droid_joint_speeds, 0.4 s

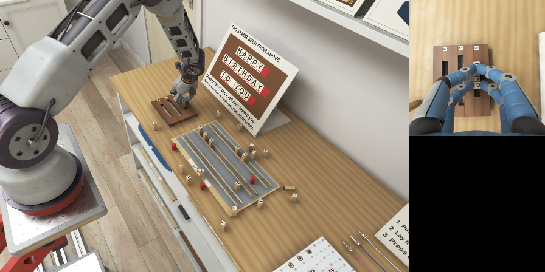R joints -22 59 94 58 29 -30, 747 329 57, 0 43 -90, 100 0 0, 0, tips 18 -5 145, 18 5 145, -18 11 146, -18 -12 146. Torso joints 540. Base. Camera 294 -554 834, 38 59 -72, 85 -53 1

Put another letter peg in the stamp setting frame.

[-0.01, 0.02, -0.01, 0.02, -0.01, -0.02, 1.00, 0.000, -0.007, 0.004, 0.000, 0.007, 0.006, 0.000, 0.009, 0.005, 0.000, -0.008, 0.005, 0.000, 0.000, 0.000, 0.000]
